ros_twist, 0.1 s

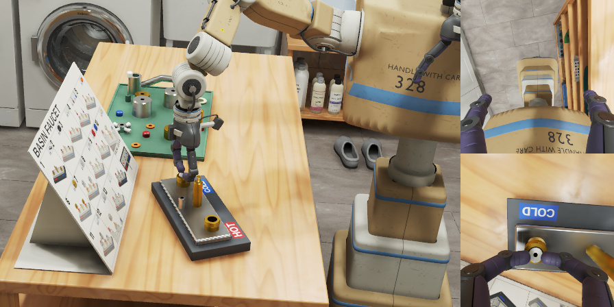R 382 -559 921, 0 0 -100, 85 53 0, 12, tips 0 -17 130, 0 12 131. L 284 -8 1186, 0 0 -100, 0 -100 0, 126, tips 0 75 146, 0 -74 147. Base. Camera 1847 -322 1810, -87 -8 -48, -13 99 8

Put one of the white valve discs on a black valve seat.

right_twist: {linear: {x: 0.006, y: 0.003, z: 0.003}, angular: {x: 0.01, y: 0.01, z: 0.09}}
right_gripper: {position: 0.000}
right_thumb: {thumb_x: 0.000, thumb_y: -0.021, thumb_z: 0.013}
right_index: {index_x: 0.000, index_y: 0.011, index_z: 0.004}
left_twist: {linear: {x: 0.000, y: 0.000, z: 0.000}, angular: {x: 0.00, y: 0.00, z: 0.00}}
left_gripper: {position: 0.126}
left_thumb: {thumb_x: 0.000, thumb_y: 0.000, thumb_z: 0.000}
left_index: {index_x: 0.000, index_y: 0.000, index_z: 0.000}
cmd_vel: {linear: {x: 0.000, y: 0.000}, angular: {z: 0.00}}
